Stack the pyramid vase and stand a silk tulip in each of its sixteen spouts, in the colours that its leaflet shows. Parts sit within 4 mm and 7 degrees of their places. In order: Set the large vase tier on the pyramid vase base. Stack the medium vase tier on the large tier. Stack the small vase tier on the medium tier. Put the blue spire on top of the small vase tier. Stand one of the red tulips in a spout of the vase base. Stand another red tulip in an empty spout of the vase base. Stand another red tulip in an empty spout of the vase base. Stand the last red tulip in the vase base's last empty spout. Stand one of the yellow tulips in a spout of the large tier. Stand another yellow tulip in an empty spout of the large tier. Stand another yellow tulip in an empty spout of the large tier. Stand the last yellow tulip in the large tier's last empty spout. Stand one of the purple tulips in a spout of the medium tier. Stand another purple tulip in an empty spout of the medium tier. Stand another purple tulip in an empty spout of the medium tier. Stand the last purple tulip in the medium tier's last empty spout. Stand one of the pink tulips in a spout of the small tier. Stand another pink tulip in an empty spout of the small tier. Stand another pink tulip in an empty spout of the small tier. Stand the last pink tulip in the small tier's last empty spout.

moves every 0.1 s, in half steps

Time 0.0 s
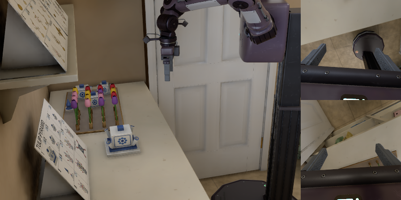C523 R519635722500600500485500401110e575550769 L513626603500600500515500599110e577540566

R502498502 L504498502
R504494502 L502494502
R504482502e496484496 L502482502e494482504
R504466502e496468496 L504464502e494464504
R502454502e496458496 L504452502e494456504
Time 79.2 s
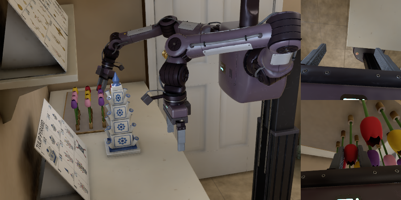C523 R424679700466590473562500422029e521596704 L513641495500600500479500598110e586556482

R504464498
R504434498
R504408498500498500500
R510386494504486502500
R518378487508468504500
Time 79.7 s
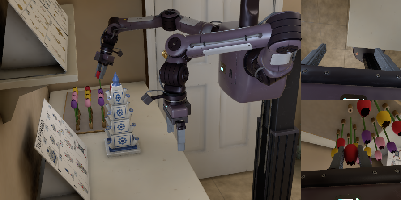C523 R425656700467590472568502427029e523588704 L513641496500600500479500598110e586556482

R531380481512450508500
R543392475514438510500
R553412472514432512500
R559432472512428514500
R567454470510428514500e528466511
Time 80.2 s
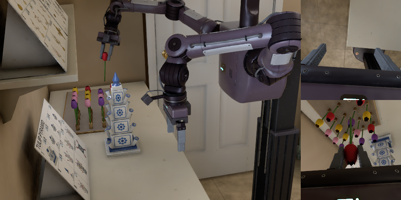C523 R437631693476591466596519480029e528575704 L513641495500600500479500598110e586556482

R571470468510428514500
R573482466508428514500
R575492464506428514500
R575504460504428514500
R575514458502428516500
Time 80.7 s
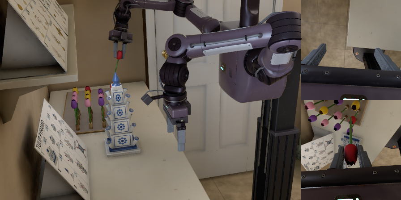C523 R457629683489591459583531547029e538573711 L513641495500600500479500598110e586556482

R575522454498428516500
R572530450496428516500e523514517
R568540442494428516500e516522515
R564548434493430518500e504536514
R556562426491432518500e496540510
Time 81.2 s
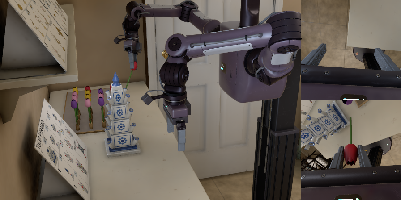C523 R475640667504588453528544585029e545581718 L513641495500600500479500598110e586556482

R546572421488436516500
R530578421488452512500e474520491
R514574426492470506500e464520485
R500564442496486502500e461518483
R493550458e468518485
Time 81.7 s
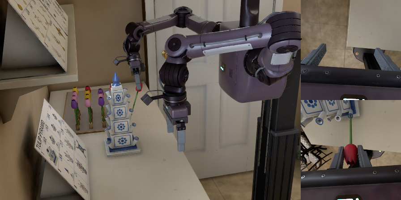C523 R479660648514586450496551586029e538587716 L513641495500600500479500598110e586556482

R493532476e478514489
R496516490e486512492
R498504496e492504496
Re496496498
hold
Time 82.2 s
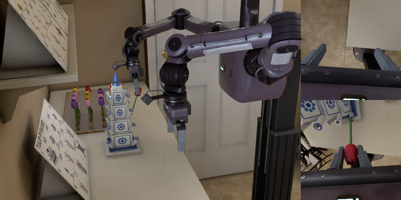C523 R478664646513585450496551586029e536590715 L513641495500600500479500598110e586556482

hold
hold
hold
R502500502
hold
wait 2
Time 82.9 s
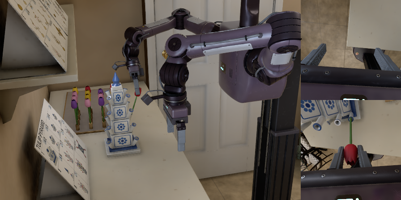C523 R478664646513585450496551586029e536589715 L513641495500600500479500598110e586556482

R510502498
R518508495498500500500
R520512493
R516514492
R508518490
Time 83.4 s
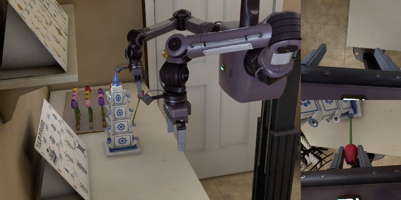C523 R481667644513585449497552585029e537591716 L513641495500600500479500598110e586556482

R498522488500498500500
R494526486
R494528486
R494526486
R494524486
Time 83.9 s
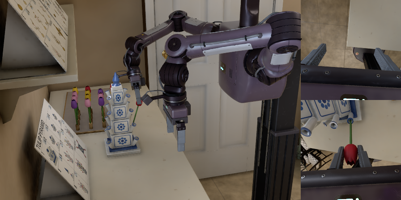C523 R479675641514585449496552585029e533592713 L513641495500600500479500598110e586556482

R496518488
R498512492
hold
hold
hold
R500502500500500500518
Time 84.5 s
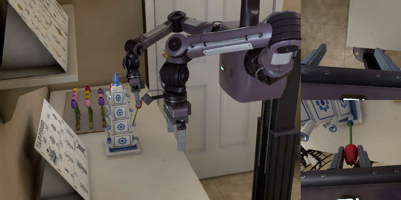C523 R478677639514585449496552585029e531592712 L513641495500600500479500598110e586556482

hold
hold
hold
hold
R504496500
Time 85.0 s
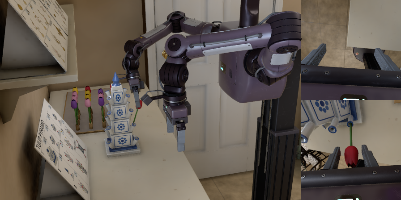C523 R478678639514585449496552585047e531592712 L513641495500600500479500598110e586556482

R504494502
R500486508
R498474514
R493452528
R489436542
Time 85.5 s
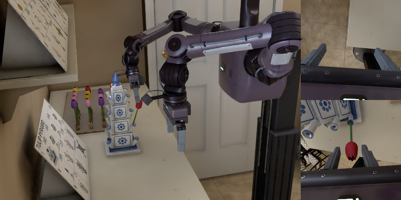C523 R477671643514585449496552585047e533591713 L513641495500600500479500598110e586556482

R482432555498496506500
R474436565494488514500
R460446579491478526500
R447458590487468538500e508488504
R443474596487462548500e504490500
